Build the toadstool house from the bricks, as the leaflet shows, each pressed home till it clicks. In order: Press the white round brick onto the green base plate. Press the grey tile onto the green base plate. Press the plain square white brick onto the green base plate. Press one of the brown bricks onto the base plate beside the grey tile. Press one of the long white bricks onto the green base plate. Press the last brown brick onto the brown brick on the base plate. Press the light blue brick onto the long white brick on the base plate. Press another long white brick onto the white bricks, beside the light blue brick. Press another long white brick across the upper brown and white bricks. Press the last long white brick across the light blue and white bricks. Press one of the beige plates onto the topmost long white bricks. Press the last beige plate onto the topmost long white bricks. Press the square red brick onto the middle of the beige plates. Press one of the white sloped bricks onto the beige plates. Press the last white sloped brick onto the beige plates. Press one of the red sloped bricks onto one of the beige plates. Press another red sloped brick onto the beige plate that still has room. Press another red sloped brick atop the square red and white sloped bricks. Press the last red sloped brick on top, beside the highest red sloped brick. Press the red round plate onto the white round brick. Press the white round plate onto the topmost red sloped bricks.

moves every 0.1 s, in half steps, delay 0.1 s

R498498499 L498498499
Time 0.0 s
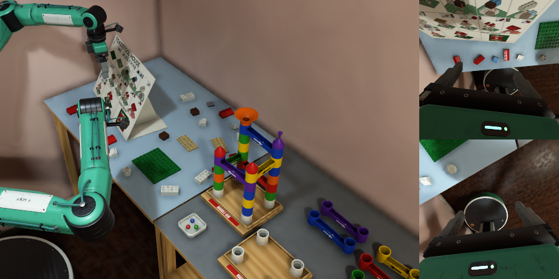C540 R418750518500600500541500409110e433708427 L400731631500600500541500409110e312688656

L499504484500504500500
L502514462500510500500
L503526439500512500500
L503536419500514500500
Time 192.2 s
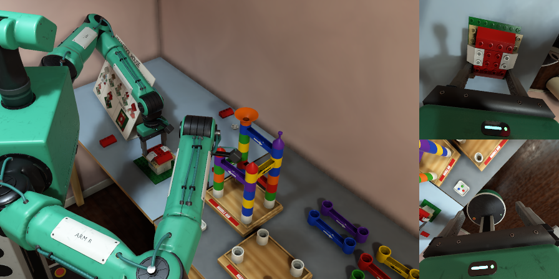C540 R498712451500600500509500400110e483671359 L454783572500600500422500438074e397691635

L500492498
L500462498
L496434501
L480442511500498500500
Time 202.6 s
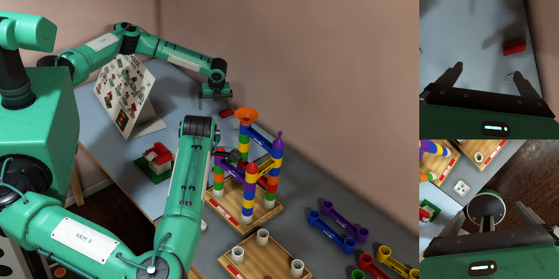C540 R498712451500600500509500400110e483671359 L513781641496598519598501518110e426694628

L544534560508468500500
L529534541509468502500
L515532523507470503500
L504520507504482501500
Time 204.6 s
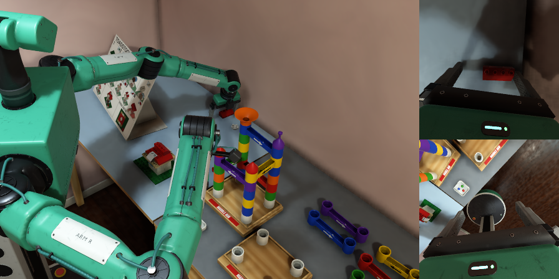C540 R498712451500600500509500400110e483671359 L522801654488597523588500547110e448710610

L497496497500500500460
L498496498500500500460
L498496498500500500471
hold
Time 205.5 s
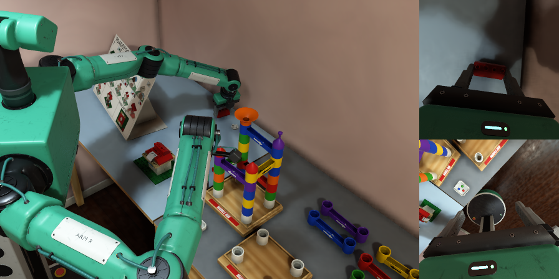C540 R498712451500600500509500400110e483671359 L522798653488596523588500547063e447707612

L488448484500526500500e464470532
L480464465500534500500e457472536
L470474447500536500500
L462486437500534500500
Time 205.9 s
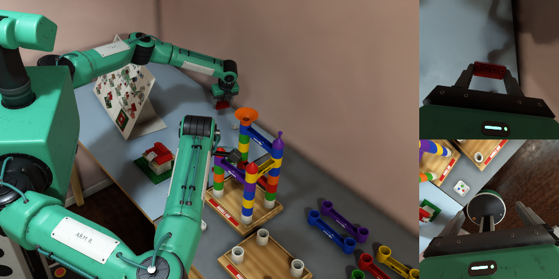C540 R498712451500600500509500400110e483671359 L520786650492596525595500531063e438699620

L461494433498534500500
L460502431498534500500
L461502433500534500500
L461502433500534500500
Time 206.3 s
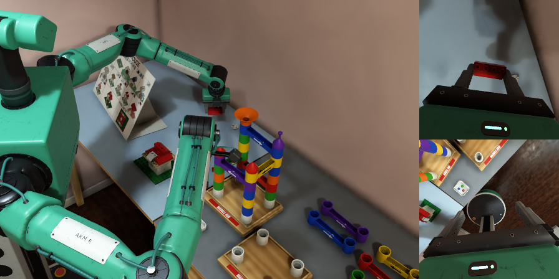C540 R498712451500600500509500400110e483671359 L512785636499596526600500505063e426696627

L461502433498534500500
L461504433498534500500
L461506435500534500500e485494505
L466514440500534500500
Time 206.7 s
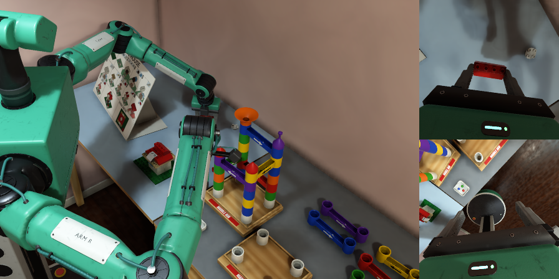C540 R498712451500600500509500400110e483671359 L504786623505597526598500482063e418694630

L472520449500534500500
L480526465500534500500
L490530482500532500500
L496540493500520500500
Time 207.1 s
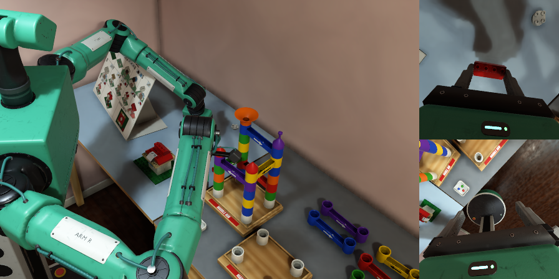C540 R498712451500600500509500400110e483671359 L498791611512596523589500454063e415694631

L499546496
L500536498
L500518498500500500500
hold
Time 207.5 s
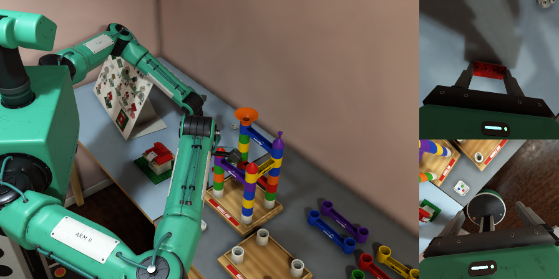C540 R498712451500600500509500400110e483671359 L497800610514597522584500446063e417698630

hold
L498498498
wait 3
L498496498500500500513
hold
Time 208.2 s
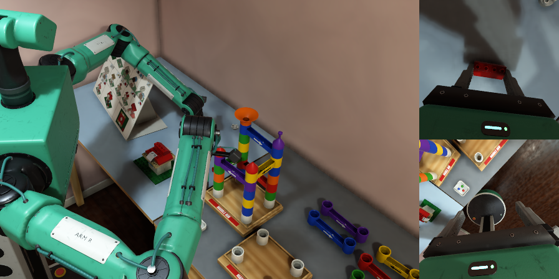C540 R498712451500600500509500400110e483671359 L497801610514597522584500446063e418698630

hold
hold
L500492498
L500462498
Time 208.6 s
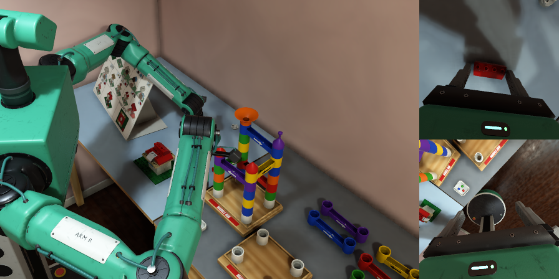C540 R498712451500600500509500400110e483671359 L497800610514597522584500446076e417698630

L498434498498500500500
L498446498487500507500e495478505
L498478498477500515504e508486500
L500496498473500518500
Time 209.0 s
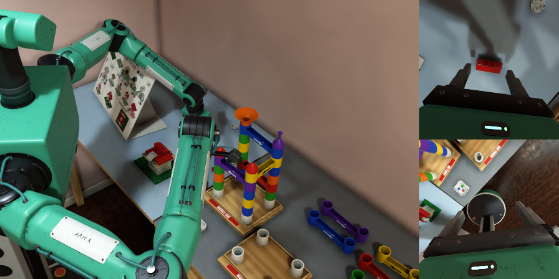C540 R498712451500600500509500400110e483671359 L497791610510598516584500446076e415694631

L499498496473500518500
L499498496482500510500
hold
hold
